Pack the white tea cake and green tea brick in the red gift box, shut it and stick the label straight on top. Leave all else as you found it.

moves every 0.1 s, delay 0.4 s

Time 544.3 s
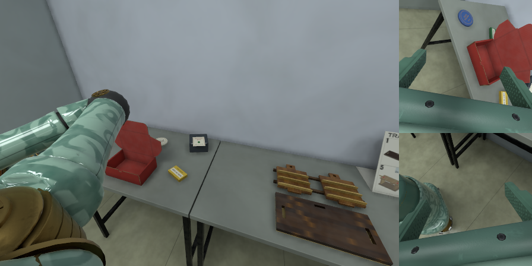C531 R604627225468567567587492549110e579586130 L373589345474561575573461557110e445543347 E543531

hold
B501502501
B503506504
B505513508
B508520512
B510526515
B512532519
B515537523
B517543526
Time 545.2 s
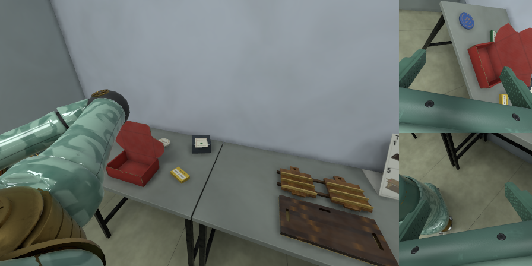C531 R604627225468567567587492550110e579586129 L373589345474560575573461557110e445543347 E543531

B518548529
B520553532
B522557534
B523560536
B524563537
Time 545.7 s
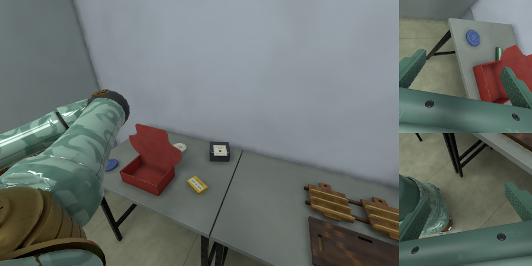C531 R604627225468567567587492550110e579586131 L373589345474560575573461557110e444543348 E543531

B525566539
B525566540
B525567540
B525568540
B524567540
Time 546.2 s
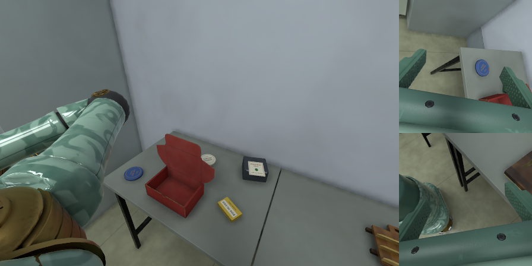C531 R604627225468567567587492550110e579586130 L373589345474560575573461557110e444543347 E543531

B524566540
B524564538
B524561537
B522558535
B520555533
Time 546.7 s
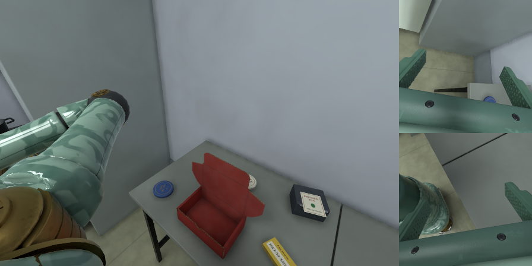C531 R604627225468567567587492550110e579586130 L373589345474561575573461557110e445543347 E543531

B519550530
B518546527
L501499499 B516541524
B514534521
B511528517
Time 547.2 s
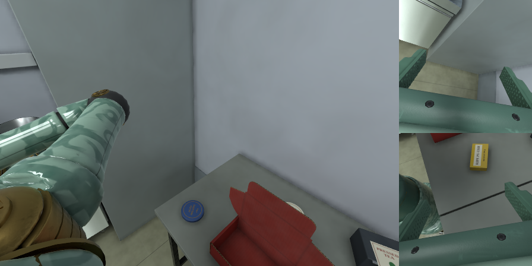C531 R604627225468567567587492550110e580586126 L373589345474561575573461557110e448543345 E543531

B509522513
B507516510
B504510506
hold
hold
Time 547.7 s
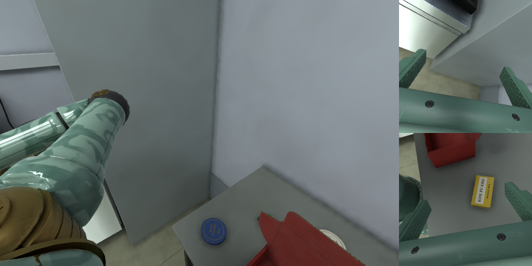C531 R604627225468567567587492550110e580586128 L373589345474561575573461557110e446543346 E543531

hold
hold
hold
hold
hold
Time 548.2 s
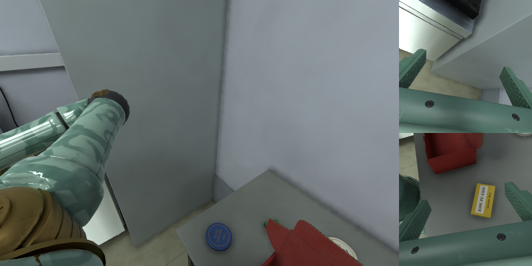C531 R604627225468567567587492550110e579586131 L373589345474561575573461557110e445543347 E543531

R500501500e503496499 L500501500
R500506500e511486495 L500506500e500507501
R500514500e517483494 L500514500e500515502
R500522500e517489496 L501521500e499519503
R500526501e514498499 L501525501e498521503
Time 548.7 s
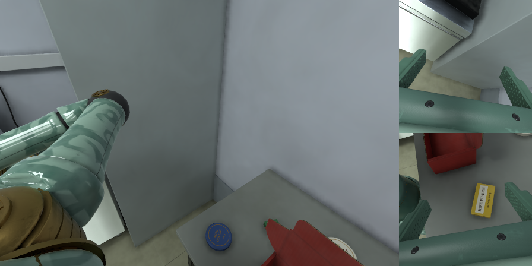C531 R604627225468567567587492550110e579586130 L373589345474561575573461557110e445543347 E543531

R500525500500500500500e510505501 L500525500e497522503
R500520500e506509501 L499520499e497519503
R500517500e504510501 L499518499e497517503
R500514500e503510500 L499515500e497514503
R499508500e501509499 L499509500e498511502
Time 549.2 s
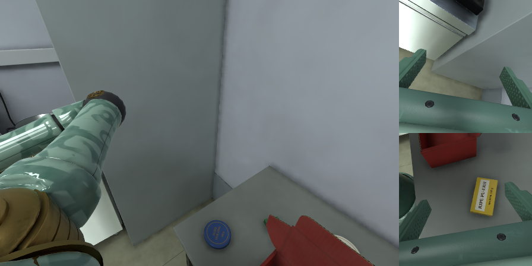C531 R603629223468567566587492550110e585573126 L372591344474561575573461557110e442543347 E543531

Re500504499 Le499505501
hold
hold
hold
hold
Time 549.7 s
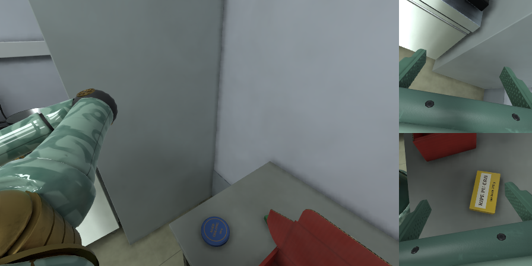C531 R600627220468567566587492549110e584567123 L369589340474561575573461557110e438541345 E543531

E491503
L500500499 E468511
E436521
E403532
E378541
E364546
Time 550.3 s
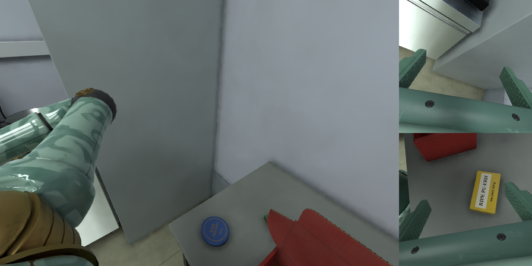C531 R600627221467567566586493550110e585567124 L368589340473561575572461557110e437541345 E542531

E364546
E378541
E404532
E439520
hold
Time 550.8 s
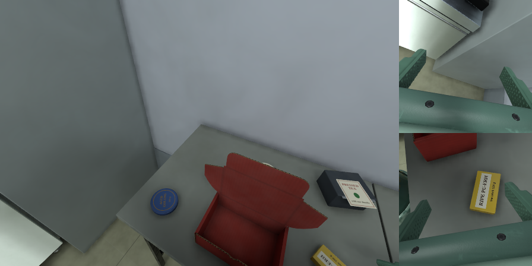C541 R591623272439567542551493586110e625564180 L331585263440561553535461585110e388538301 E513541

hold
hold
hold
hold
hold
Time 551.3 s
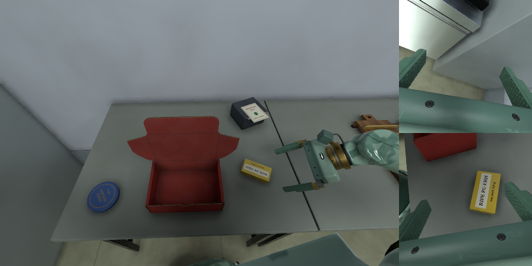C550 R560620312427567509505493600110e633561246 L335582182423561518492461592110e368535243 E485551

R501500500517485499500 L500493509493501497474
R501500500534469497500 L500486518485503494500
R501500501539464496500 L500483522482503494500
R500500500539464495500 L499483521483503494500
R500499499540464496500 L499484520483503493500
R500499499540464496500 L499484520483503493500
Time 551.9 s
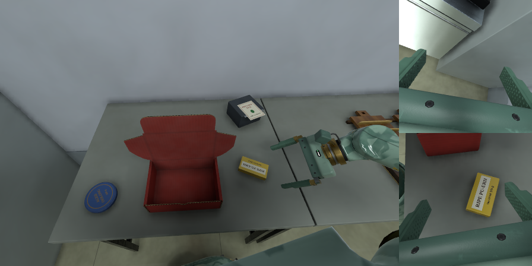C550 R559620313426567508488475596110e633562248 L335580183425564514490468594096e369535245 E485551

R500500500539464496500 L499483520483503494500
R500500500539464495500 L500483520482503494500
R500500500539464495500e487522495 L500483520482503494500
R500500500539464496500 L500484520483503495500
R501500500539464496500 L501485520483503496500
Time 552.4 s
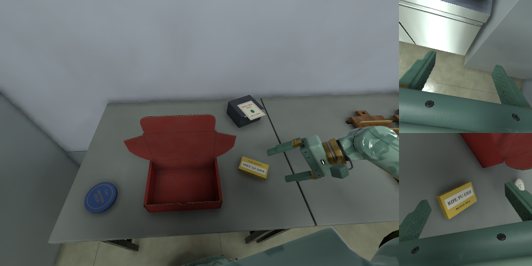C550 R559620313426567508440429537110e628574242 L335572193433574497494499600084e382545265 E485551

R501500500540464496500 L502486519482503497500
R500500499539464496500e484520497 L503488519482503498500
R500499499539464495500 L503489519482502499500
R500499500540464495500 L504490520481502500500
R500500500540464496500e482517500 L505491519481503502500
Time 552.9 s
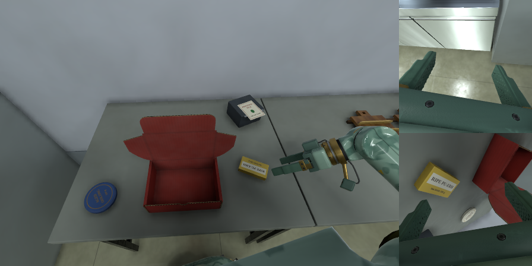C550 R559620313427567508442444440110e621585239 L335562204440576475501532595084e396556276 E485551

R500500500539464496500 L506493518482503503500
R499498502537466495500 L507494518483502504500
R493487513527477491500e494507519 L508496518483502505500
R486475526517488488500e504498536 L508497518482503506500
R484470532512494487500e510490547 L508498517483503506500
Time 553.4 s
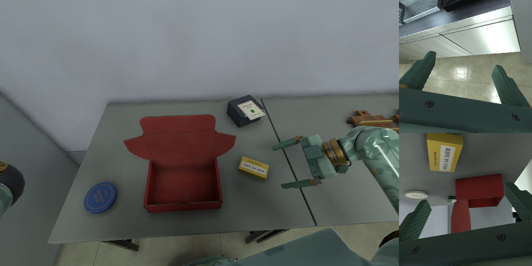C550 R559620313427567508501513401110e612595238 L337556215438563452505563577084e409572278 E485551

R484469533511496487500e509485550 L509499517483503507500
R483469534512496487500e506482552 L510499517483503508500
R482471534512496487500e501480553 L510499517483503508500
R479474534512496487500e494481553 L510500518483503508500
R477476535512496487500e486483552 L510500519483503508500
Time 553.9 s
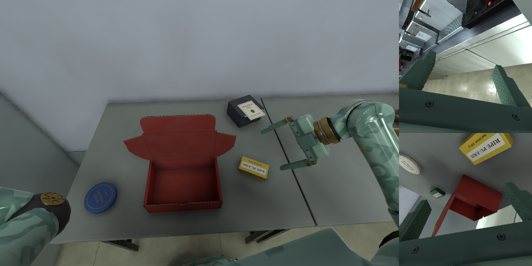C550 R554609324438577513545549426110e610597252 L342554226430535438500587549084e423590271 E485551

R475480536512496487500e477486549 L510499518484503508500
R473483537511495487500e469490546 L510499518483503507500
R470486538511495487500e461494542 L510499519483503508500
R468489539512495487500e457496537 L510499520483503508500
R466490538512496487500e454497532 L510499519483503508500
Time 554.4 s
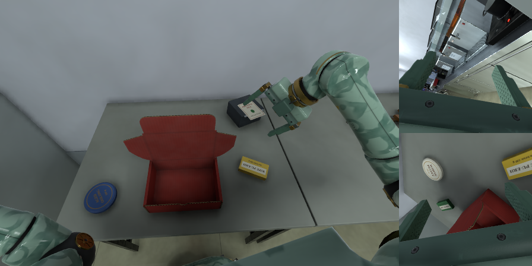C550 R543595343458587527565550442110e609586281 L348554237423503436487597520084e435605255 E485551

R465491538512496487500e451497528 L511499519483503508500
R465492538512495487500 L511499520483503508500
R466494537512494487500 L511499520483503508500
R467496535512494488500 L511499520483503508500
R469498531512493489500 L511499521483503508500
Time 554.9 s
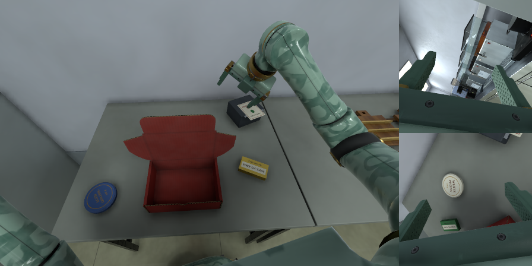C550 R528589362475588540580542457110e588582303 L354554247421475444475596493084e440613240 E485551

R470502527512491490500 L512499521483503508500
R472506524512489491500 L512500521483503508500
R475510519511488491500 L512500521484503509500
R477514514511487492500 L512501522483503509500
R480518508510486494500 L512501521483503508500
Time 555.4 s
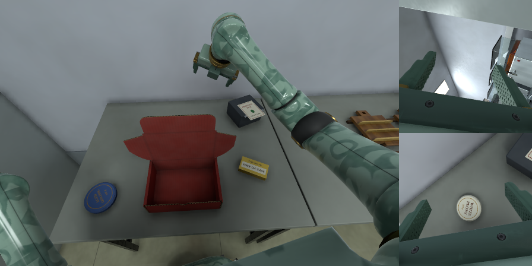C550 R509586384491581557594526477110e566577313 L361553260425445463458583463084e440616228 E485551

R484522503508485496500 L513501521483503508500
R487526498507484497500 L514502521484504508500
R490530493506483497500 L513503522484504508500
R493533488505482498500 L513503521483504509500e484498481
R494534485504481499500 L514504521483504509500e483497481
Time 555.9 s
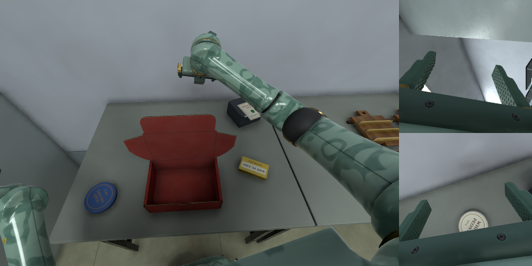C550 R497593392487571569599513505110e560576315 L368554272433426488444560442084e437617218 E485551

R496534483504481499500 L514504520484504509500
R497536482504482499500 L514505521484504509500
R497536482503482500500 L514506521483504509500
R497535482503482500500 L514507520483504509500
R497535482503482499500 L514507519484505509500
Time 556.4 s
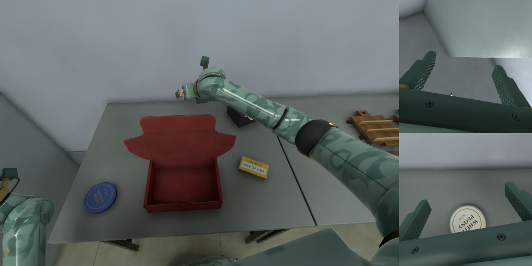C550 R492607388470566569594506534110e569581311 L374556282445418514433533433084e430616208 E485551

R498533483503483499500 L513507518485505508500
R500520490502489500500 L508504511491503505500
L503501503
R500500499
hold
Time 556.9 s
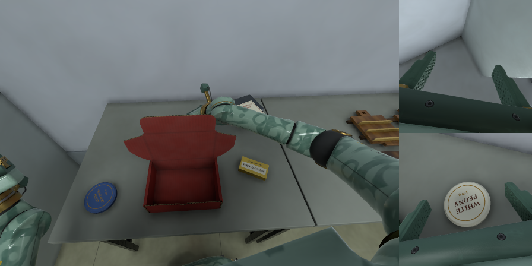C550 R490628378448562559575500566110e578585306 L383560295463419546425497434084e422614201 E485551

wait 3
R499499499 L500499499
hold
hold
R500500500
hold
R498505502 L503501504496501502500
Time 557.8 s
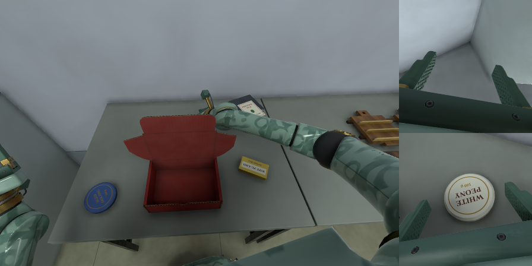C550 R490632376444561556570500571110e580585305 L384561297466421551424491436084e420613199 E485551

R493515507 L509505512489502506500
R489520510499500500500 L514509517485504508500
R490519510 L515511519484505509500
R492517509 L515510518484505509500
R492517507 L515511517484505509500
R494512505 L516512517484506509500
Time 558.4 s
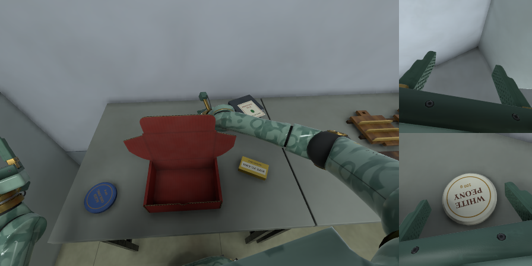C550 R488636378444561555570500571110e577586306 L387562300472425560423480439084e418612197 E485551

L515512517485506509500
R500500500500500500460 L515512516485506509500
R500500500500500499460 L516513515484506509500
R500500500500500500460 L512510511487505508500
R500500500500500500490 L505505505
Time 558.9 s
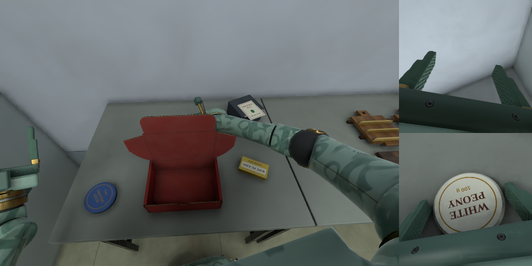C550 R484645382444562555570500571110e567586307 L395569310490443581424452457084e409608194 E485551

R501500500500500500490
R501500499500500500490
hold
hold
R500500500
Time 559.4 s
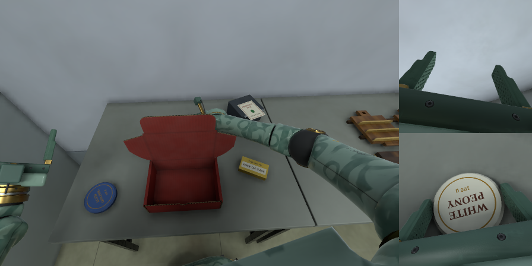C550 R484645382444562555570500571098e566586308 L401574316503459591428436474084e401603194 E485551

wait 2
R500484500e505499499 L508506506494502504500
R499468499e511495502 L514512513487505507500
R499456496500501500500 L516514514485506509500
R499451493 L516516513484507509500
R498446490500502499500 L515515512484507509500
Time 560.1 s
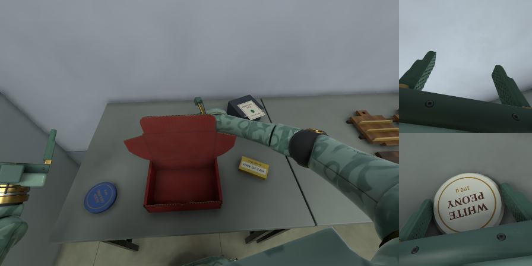C550 R484644382444562555570500571098e567586308 L401574316504460592429435475084e401603194 E485551

R497445487499502499500 L515516512485507509500
R497445486499502499500 L516516512485507509500
R497445485499502499500 L516517511484507510500
R496446482499502499500e500484508 L515517510484508510500
R495448479499502499500 L514517510485508509500e480479523
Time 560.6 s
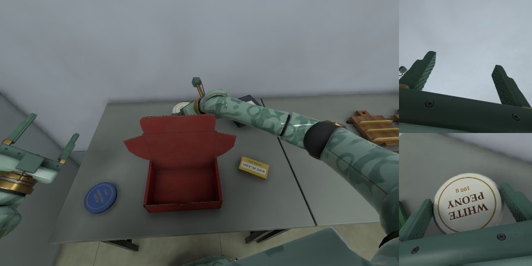C550 R483619379446563556572500569098e574581309 L410583324519489598440420503084e391597198 E485551

R494452474499502499500 L514517509485507509500e484483525
R493456469499502499500 L515517508485508509500e486483527
R492460463 L515517508485508509500e489484528
R491464458499501499500 L515517507485508509500e494488530
R490470454498500499500 L515517507485508509500
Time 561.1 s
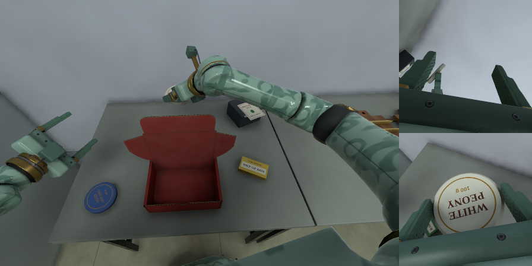C550 R481593370449564557574499567098e576573314 L417592330530518594455416531084e380588209 E485551

R489475451498500499500 L514517507485508509500
R489480448498500498500 L514517507485508509500
R488482447498499498500 L514517507484508509500
R488486446498499498500 L514517507484508509500
R489491446497499498500 L513517507485508509500
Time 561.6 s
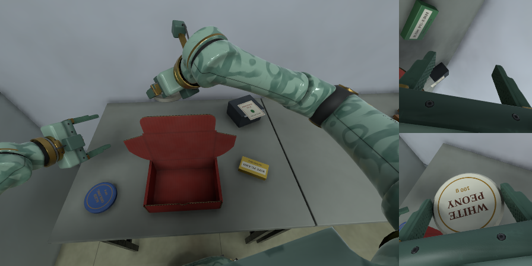C550 R477571347451566557576499565098e571564319 L426602335537551578477424561084e376581225 E485551

R491501448496498496500 L513516506485508509500
R493514453494497494500 L513516506485507509500
R496531464493496493500e481505498 L513516507486507509500
R500544476491495492500e491526495 L513515507485508509500
R503552489491495492500e503539494 L512515506485508510500
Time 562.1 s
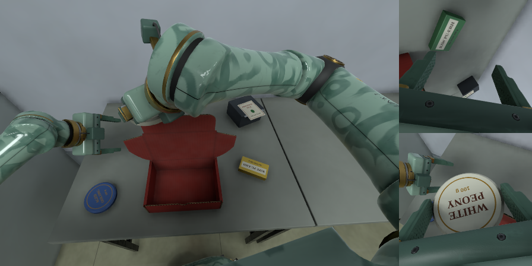C550 R470564319453570554575499566098e558550323 L433612339537576553500443582084e380579243 E485551

R505555498492495492500e511543491 L512515506485508510500
R507556502492496492500e515543488 L512515506486507509500
R507555503492496492500e516539487 L512514506486507509500
R507555504492495492500e515535486 L512515506485507509500
R507552504493496493500 L511513506486507509500
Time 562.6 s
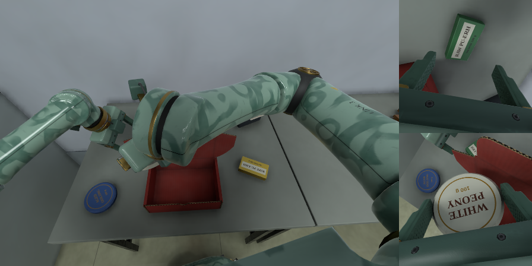C550 R469583306459581542570499571098e550556322 L439620342529592527519467592084e391575263 E485551

R505532502496498496500 L507507503492504506500
R502509500
hold
hold
hold
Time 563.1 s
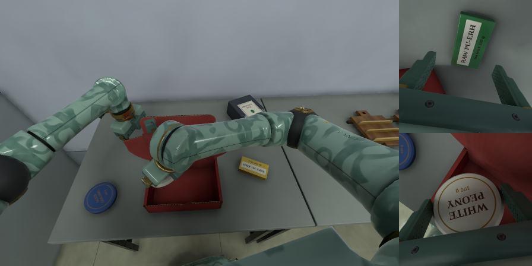C550 R473613307470592525564500577098e557576314 L446629345515599497535498594084e412570280 E485551

hold
R500499500
hold
R501499500
hold
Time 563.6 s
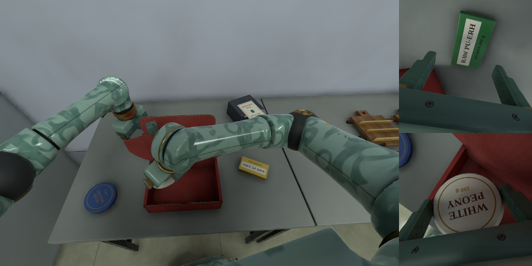C550 R473616307471592524563500577098e558577314 L446630346513599495536500593084e414569281 E485551

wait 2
R499517503500499500500 L499502501
R498534506 L499505502
R498540505 L499507502
R498536502 L499507502
R499532500 L499506503
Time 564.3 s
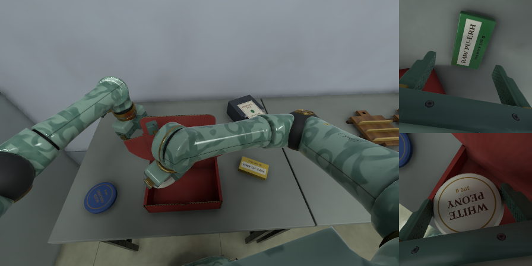C550 R473617308470592525563500577098e558577314 L446630346513599495536500593084e414569281 E485551

R500528499 L498506503500500500500
R502521498 L499506502
R503516497 L499506502
R504514497 L499503501
R504515498
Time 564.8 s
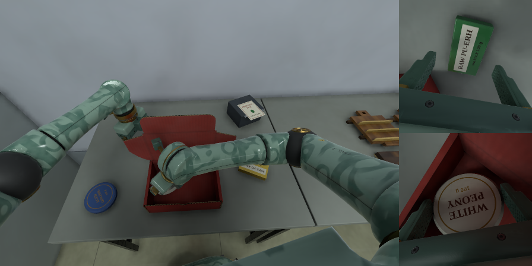C550 R472635310471593524563500578098e560586308 L445633347513599495536500593084e416570282 E485551

R502510499
R500505499499500500510 L500500500
R500502499499500500507 L500500500
hold
hold
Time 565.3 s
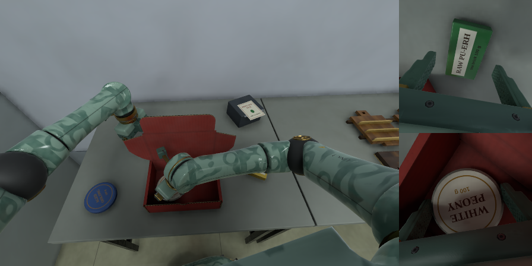C550 R474645309470592525563500578099e562590305 L445636348513599495536500593084e418571282 E485551

hold
hold
R500477499 L502503499502499506500
R500454499 L504507498504499511500
R501447497e495481515 L504511498504500509500
R501447495e492479515 L502515499502500505500
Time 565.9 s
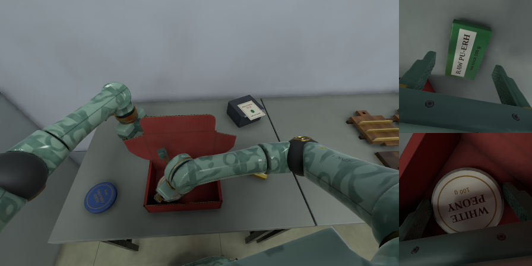C550 R474645309470592524563500578106e562590305 L445636348513599495536500593084e418571282 E485551

R500446493501500500500e491475516 L500519500
R500444492501500501474e490470518 L500518500
R501444492502500502500e491467518 L500511499
R501444494502499503500 L501503499501500500460
R501443495503499503500 L500499500501500500460
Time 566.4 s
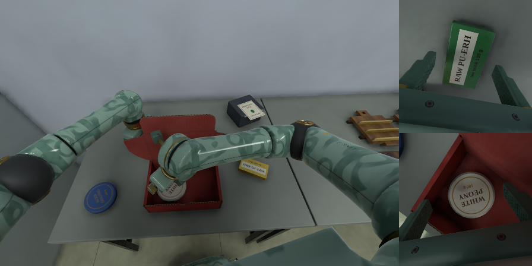C550 R474624308470592524563500578106e561582311 L446641348501600500535500594084e420573282 E485551

R502447496503500503500 L500499499500500500460
R501468497 L500499499500500500460
R500488499 L501499500500500500490
L500500500500500500490
L500499500500500500490
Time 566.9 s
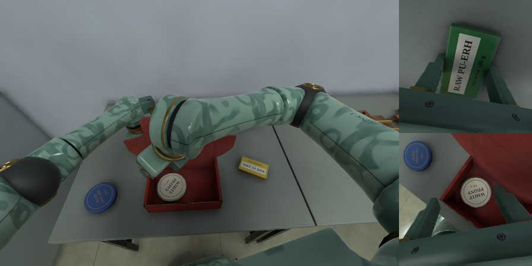C550 R474594304465589528562500578080e556564320 L446646348500600500535500594057e422574281 E485551

hold
hold
hold
R504478504502500502500 L500484500
R508457511504500505500e512476505 L498468499500501501500
R513457522505500506500 L488460494499504502500
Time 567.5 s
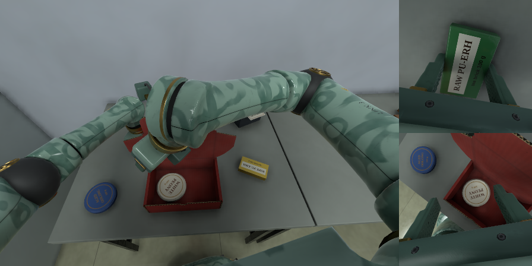C550 R475586304464589529562500578080e556556322 L446646348500600500535500594057e422574281 E485551

R517468533505501506500 L478460489497508503500
R519481543505502506500 L468461485496512505500
R521492548505502505500 L463462480496515506500
R522499550506502505500 L467465472497517506500
R523504551506503505500e530531485 L473468464498517506500
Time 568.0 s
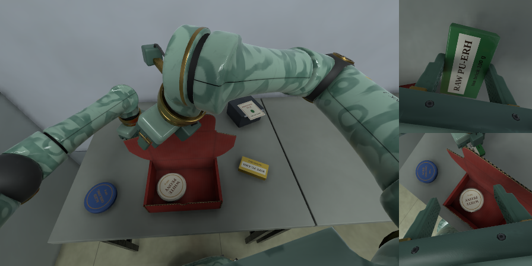C550 R479571311458584534562500578080e561549323 L443633346498600500539501592057e416571281 E485551

R523507550506503505500 L484474456500515506500
R524508550506502506500 L495481451501514506500
R525510549506502506500 L505485449502514506500
R525512548506502506500 L514488451503514505500
R525513547506502506500 L526493458504515503500
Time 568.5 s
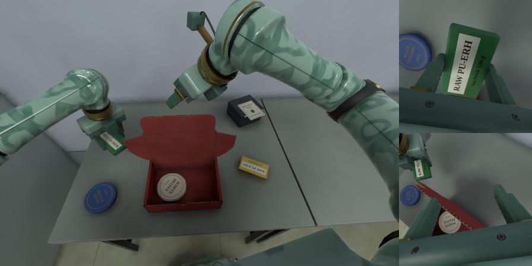C550 R489568335452577542565499576080e580560318 L428616334488599498561509579057e396563274 E485551

R526515547506502507500 L536497467505516502500
R527516546505502507500 L546501481505516501500
R526515543505502506500 L554504493505515500500
R516509527504502504500 L556506501505515499500
R505503509 L556507504505514498500e538517523
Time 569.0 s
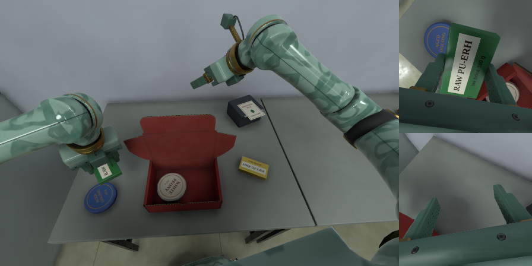C550 R503574362446567550567499574080e592571309 L432608309480597510579510560057e384558264 E485551

L556508504505514498500e541520520
L557508505505514498500e543519517
R500500499e498503499 L557508505505514498500e543519513
L557507505505514498500e544519510
L557507505506513498500e544519506
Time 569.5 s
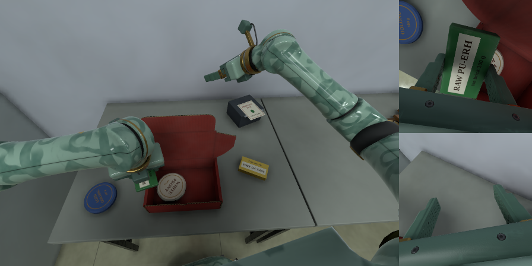C550 R513580379442559556569500572080e596575304 L463612305485596525594505534057e399563275 E485551

L553506505506513498500
L534503503
L512501500501503499500
hold
hold
